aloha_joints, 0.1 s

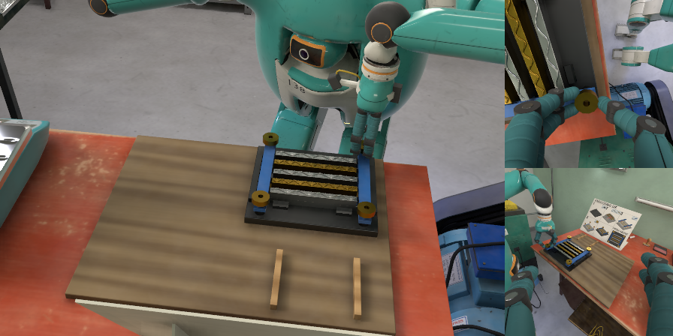R joints 21 66 95 144 -45 86 -88, 247 -266 317, 63 71 -32, 78 -58 23, 126, tips 0 -75 146, 12 74 147, -12 74 147. L joints 122 75 -76 143 -77 83 -84, 327 149 65, 0 0 -100, -100 -1 0, 21, tips 0 19 145, 12 -20 147, -12 -19 146. Torso joints 349. Base. Camera 1238 272 725, -73 -27 -63, -38 93 3
[2.130, 1.305, -1.334, 2.502, -1.341, 1.453, -1.468, 0.17, 0.000, 0.019, 0.145, 0.012, -0.020, 0.147, -0.012, -0.019, 0.146, 0.368, 1.149, 1.652, 2.508, -0.783, 1.496, -1.538, 1.00, 0.000, -0.075, 0.146, 0.012, 0.074, 0.147, -0.012, 0.074, 0.147, 0.349, 0.000, 0.000, 0.000]

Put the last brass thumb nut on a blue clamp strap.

[2.102, 1.307, -1.305, 2.500, -1.336, 1.466, -1.969, 0.05, 0.000, 0.010, 0.142, 0.012, -0.009, 0.143, -0.012, -0.013, 0.145, 0.368, 1.148, 1.654, 2.507, -0.781, 1.497, -1.537, 1.00, 0.000, -0.075, 0.146, 0.012, 0.074, 0.147, -0.012, 0.074, 0.147, 0.349, 0.000, 0.000, 0.000]
